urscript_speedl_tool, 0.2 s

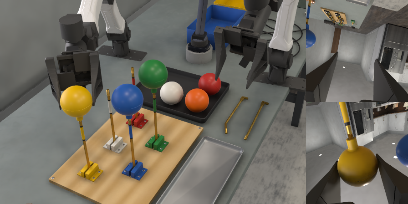R -207 594 795, 13 -1 -99, 99 1 13, 75. L 165 574 837, -46 40 -79, 87 1 -50, 75. Camera 842, -3 60 80, 100 4 0

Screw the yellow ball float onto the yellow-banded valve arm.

speedl(in_tool([0.007, 0.023, -0.199, -0.01, 0.09, 0.01]), a=5) # right
rq_move(2) # right
speedl(in_tool([0.000, 0.000, 0.000, 0.00, 0.00, 0.00]), a=5) # left
rq_move(1) # left
